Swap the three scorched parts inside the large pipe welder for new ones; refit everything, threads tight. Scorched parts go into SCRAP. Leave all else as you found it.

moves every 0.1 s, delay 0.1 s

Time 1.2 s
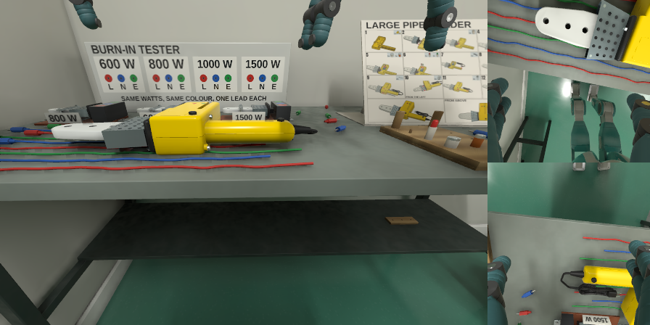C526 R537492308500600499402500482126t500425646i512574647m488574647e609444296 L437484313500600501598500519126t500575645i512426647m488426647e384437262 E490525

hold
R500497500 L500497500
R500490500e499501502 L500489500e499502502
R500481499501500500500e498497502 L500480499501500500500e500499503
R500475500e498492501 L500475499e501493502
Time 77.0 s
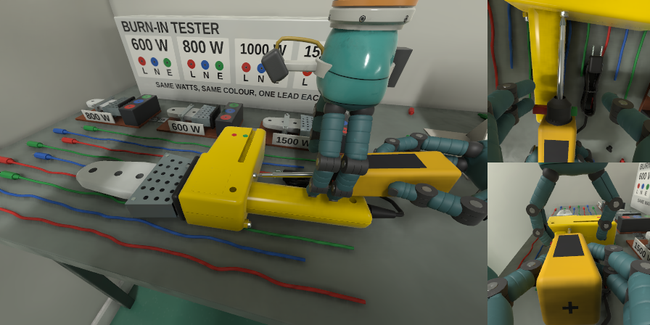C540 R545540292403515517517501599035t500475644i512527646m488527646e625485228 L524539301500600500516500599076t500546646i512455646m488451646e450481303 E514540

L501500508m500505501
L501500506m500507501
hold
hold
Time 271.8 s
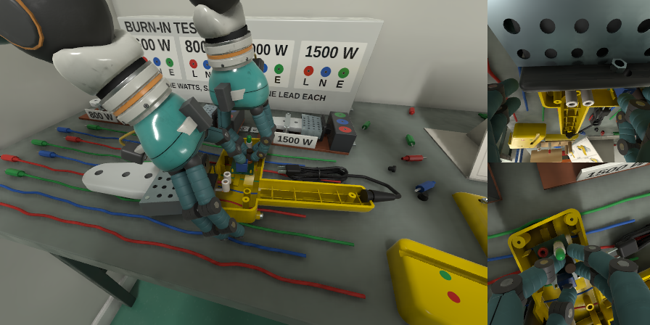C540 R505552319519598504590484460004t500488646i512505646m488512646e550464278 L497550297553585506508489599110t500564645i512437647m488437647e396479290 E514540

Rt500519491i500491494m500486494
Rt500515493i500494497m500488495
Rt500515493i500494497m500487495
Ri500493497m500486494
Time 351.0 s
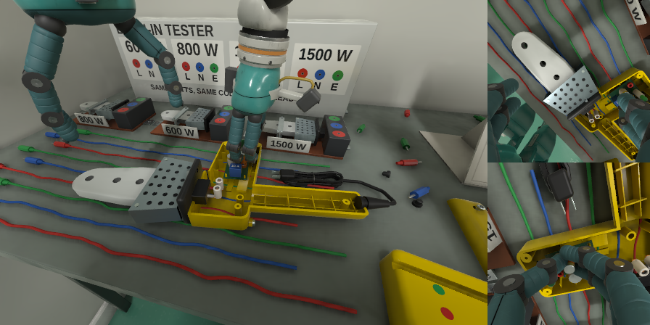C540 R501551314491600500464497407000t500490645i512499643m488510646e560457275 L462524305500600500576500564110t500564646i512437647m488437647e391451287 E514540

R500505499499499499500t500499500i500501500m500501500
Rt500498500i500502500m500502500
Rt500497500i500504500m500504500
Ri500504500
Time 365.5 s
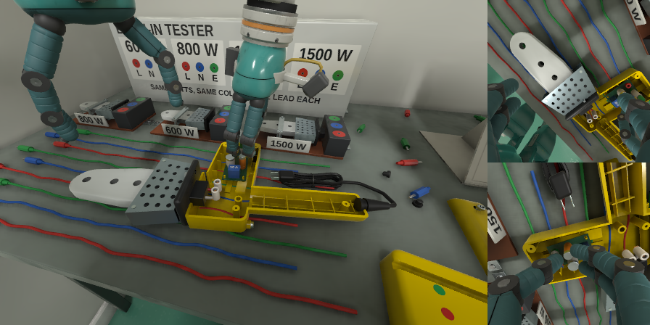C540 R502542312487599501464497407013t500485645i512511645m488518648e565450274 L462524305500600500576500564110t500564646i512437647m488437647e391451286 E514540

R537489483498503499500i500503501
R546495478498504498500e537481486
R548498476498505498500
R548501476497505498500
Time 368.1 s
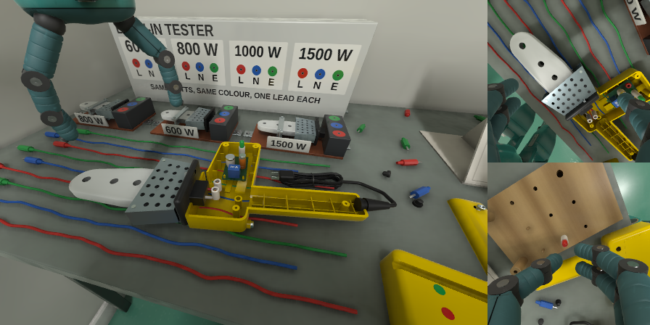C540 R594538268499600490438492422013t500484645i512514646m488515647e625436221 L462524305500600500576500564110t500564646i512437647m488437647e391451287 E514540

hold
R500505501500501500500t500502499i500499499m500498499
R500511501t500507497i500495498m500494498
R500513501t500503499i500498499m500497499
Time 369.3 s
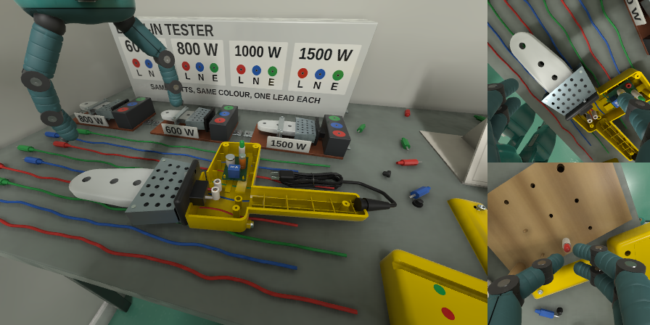C540 R594545268499600490438492422010t500486645i512513647m488513646e624439224 L462524305500600500576500564110t500564646i512437647m488437647e391451287 E514540

R501508500
R500507500
R500507500
R500507500
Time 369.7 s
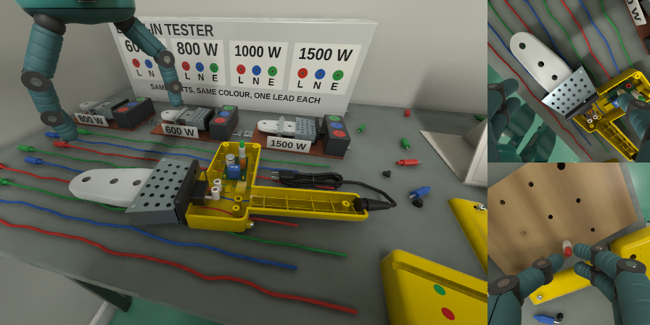C540 R594548268499600490438492422010t500486645i512513647m488513646e624440226 L462524305500600500576500564110t500564646i512437647m488437647e391451287 E514540

R500505500
hold
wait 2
Rt500504500i500495500m500496500
hold
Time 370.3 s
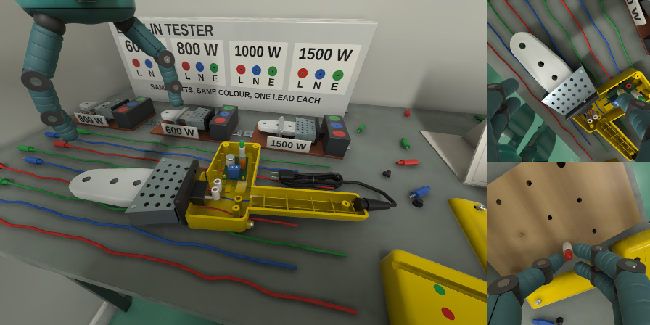C540 R594549268499600490438492422010t500486645i512513647m488513646e624441226 L462524305500600500576500564110t500564646i512437647m488437647e391451287 E514540

Rt500504500i500495500m500496500
Rt500504500i500494500m500495500
Rt500499500i500500499
Ri500500499m500495500
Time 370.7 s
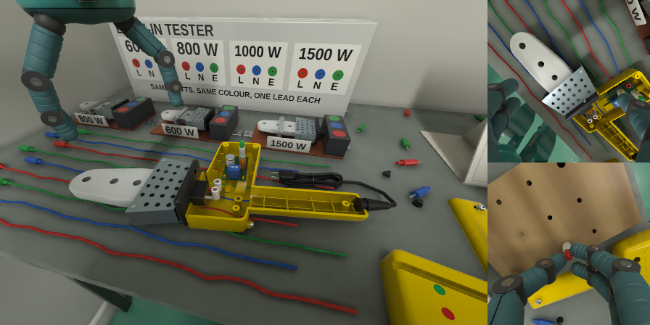C540 R594549268499600490438492422002t500489646i512509648m488507647e624441226 L462524305500600500576500564110t500564646i512437647m488437647e391451287 E514540

Rt500503498i500496498m500499499
Rt500508497i500493498m500498498
Rt500510496i500491497m500497497
Rt500508497m500497498
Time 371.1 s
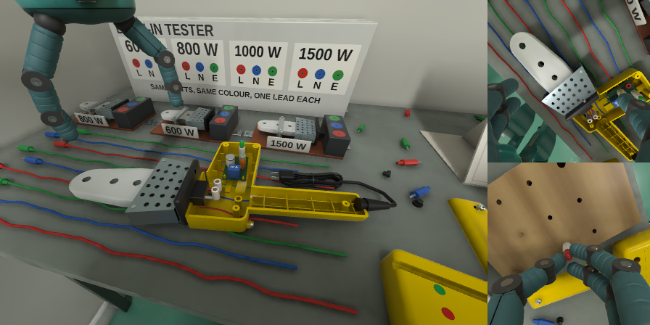C540 R594549268499600490438492422000t500491645i512509647m488504645e624441226 L462524305500600500576500564110t500564646i512437647m488437647e391451287 E514540

Ri500490496
Rt500506498m500499500
hold
hold
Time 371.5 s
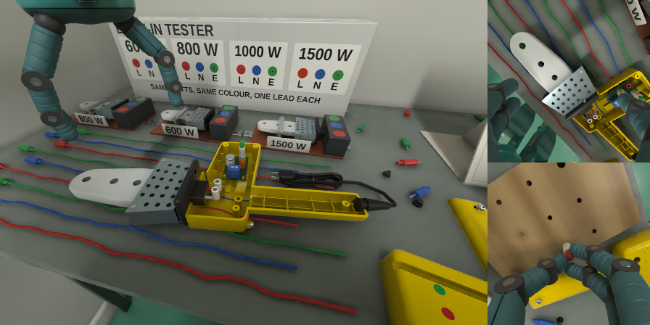C540 R594549268499600490438492422000t500491645i512509647m488503644e624441226 L462524305500600500576500564110t500564646i512437647m488437647e391451287 E514540

R500497501t500508496i500489495m500498499 L485500501
R499493501 L470500503
R499488500 L466500503
R499484499t500508497i500488495 L472501502
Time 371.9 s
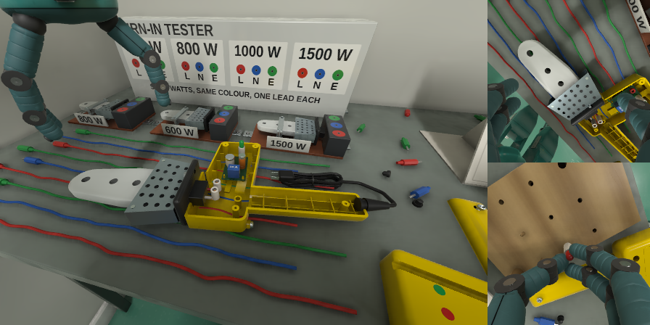C540 R594547269499600490438492422000t500492644i512509647m488502644e624440225 L453524305500600500576500564110t500564646i512437647m488437647e383450280 E514540

R500479499 L484501501
R500473500 L495500501
R500466501
R498460501
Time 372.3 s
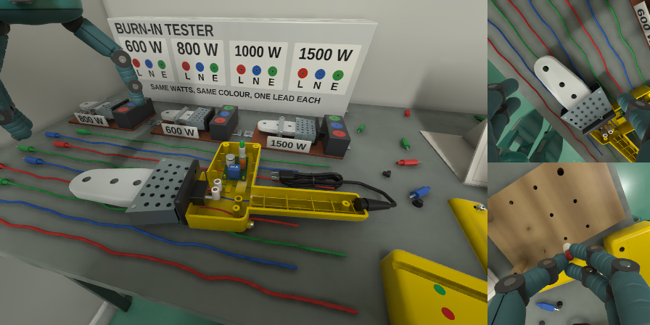C540 R594536269499600491438492422000t500492645i512509647m488502644e625436219 L447524306500600500576500564110t500564646i512437647m488437647e381449277 E514540

R496453501
R494449503
R484452508e493482499
R473459513
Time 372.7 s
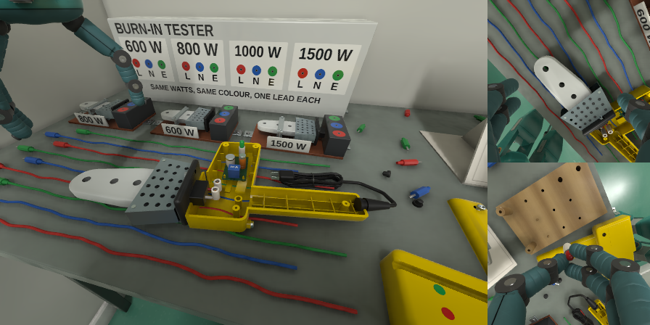C540 R590513270499600491438492422000t500492645i512509647m488502644e624429214 L447524306500600500576500564110t500564646i512437647m488437647e381449277 E514540

R463474519
R455488523
R451496525e473488544
R451499526e470488542
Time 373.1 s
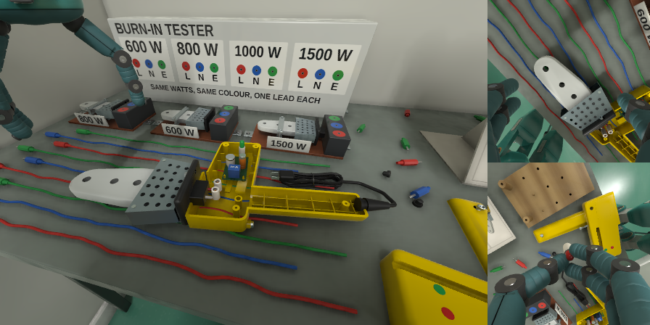C540 R574505279499600490438492422000t500492645i512509647m488502644e615423230 L447524306500600500576500564110t500564646i512437647m488437647e381449278 E514540

R451500525
R451500525
R452501525
R452501525
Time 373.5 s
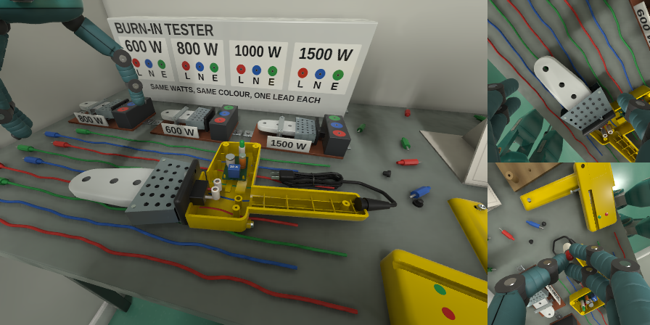C540 R550505291500600490438492422000t500492645i512509647m488502644e599421247 L447524306500600500576500564110t500564646i512437647m488437647e381449277 E514540

R451500525
R451500525
R452500524
R452500525e455506523
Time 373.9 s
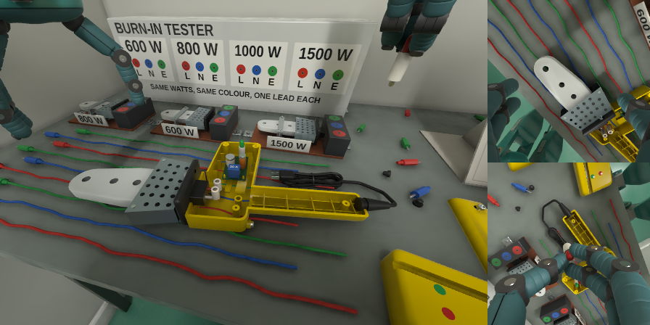C540 R531505301500600490438492422000t500492645i512509647m488502644e581423261 L447524306500600500576500564110t500564646i512437647m488437647e381449277 E514540

R452500525501499500500
R452500525
R452504524
R454510524
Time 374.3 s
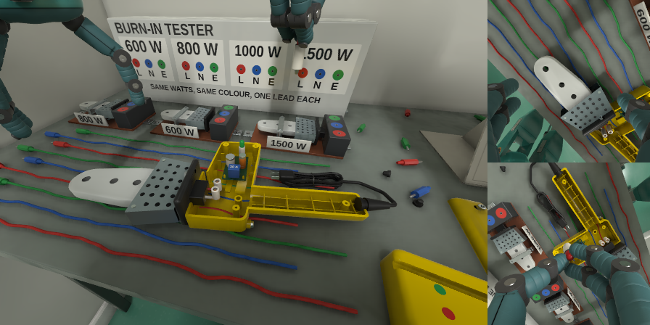C540 R506506313500600490439492422000t500492645i512509647m488502644e559429269 L447524306500600500576500564110t500564646i512437647m488437647e381449277 E514540

R462524520
R472538515
R484547510
R493550505
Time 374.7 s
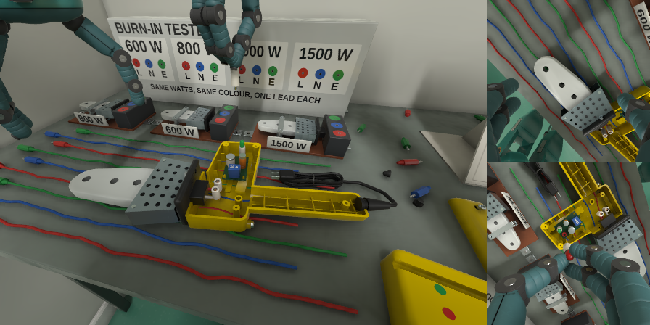C540 R494518319500600490439492421000t500492645i512509647m488502644e544443273 L447524306500600500576500564110t500564646i512437647m488437647e381449277 E514540

R497543502
R498531502t500507497i500487494
R499516501
R500505500
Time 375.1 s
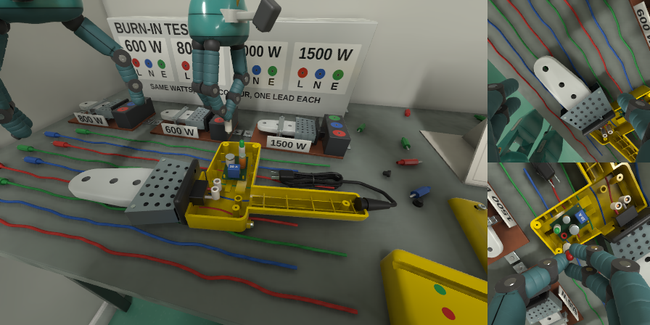C540 R492535320500600491439493421000t500492645i512508647m488502644e541452275 L447524306500600500576500564110t500564646i512437647m488437647e381449277 E514540

hold
hold
R502505501499501501500
R504511501498501501500
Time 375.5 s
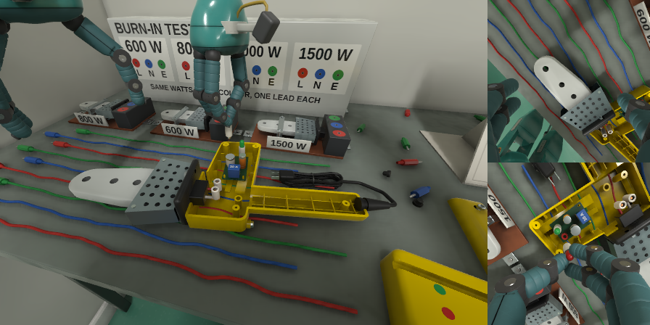C540 R493536321499600491438492422000t500492645i512508647m488502644e541453275 L447524306500600500576500564110t500564646i512437647m488437647e381449277 E514540

R503513501
R501511501
R500507500
hold
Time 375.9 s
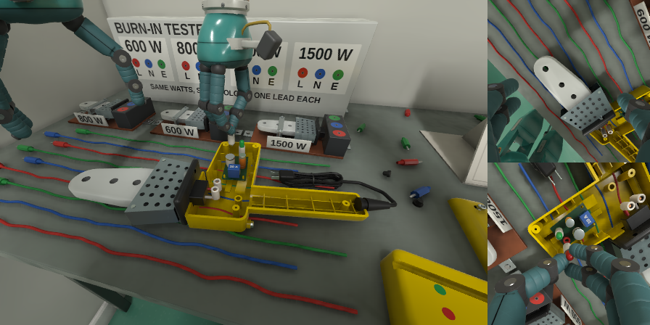C540 R493541321499599489438491422000t500492645i512508647m488502644e541457275 L447524306500600500576500564110t500564646i512437647m488437647e381449277 E514540

hold
R500504500
R499508500499500500500
R499509500
